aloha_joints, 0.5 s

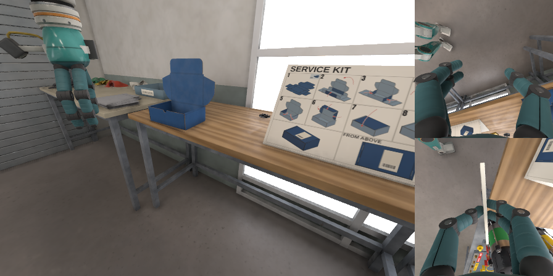R joints 25 136 -50 120 125 -42 17, 273 -517 183, 9 0 -100, 94 -34 8, 0, tips 0 -7 143, 12 10 145, -12 10 145. L joints 81 58 -57 88 -94 96 69, 524 240 178, 0 0 -100, 92 40 0, 75, tips 0 47 146, 12 -46 147, -12 -46 147. Torso joints 472. Base. Head -1 26. Camera 198 -1 275, 90 -1 -44, -2 -100 0
[1.408, 1.020, -1.002, 1.531, -1.637, 1.680, 1.204, 0.60, 0.000, 0.047, 0.146, 0.012, -0.046, 0.147, -0.012, -0.046, 0.147, 0.439, 2.379, -0.870, 2.103, 2.186, -0.741, 0.300, 0.00, 0.000, -0.007, 0.143, 0.012, 0.010, 0.145, -0.012, 0.010, 0.145, 0.472, 0.000, 0.000, 0.000, -0.016, 0.452]

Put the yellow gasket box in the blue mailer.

[1.410, 1.015, -1.004, 1.526, -1.638, 1.681, 1.203, 0.60, 0.000, 0.047, 0.146, 0.012, -0.046, 0.147, -0.012, -0.046, 0.147, 0.436, 2.374, -0.866, 2.097, 2.185, -0.745, 0.301, 0.00, 0.000, 0.001, 0.140, 0.012, -0.001, 0.140, -0.012, -0.001, 0.141, 0.472, 0.124, 0.029, -0.260, -0.016, 0.451]
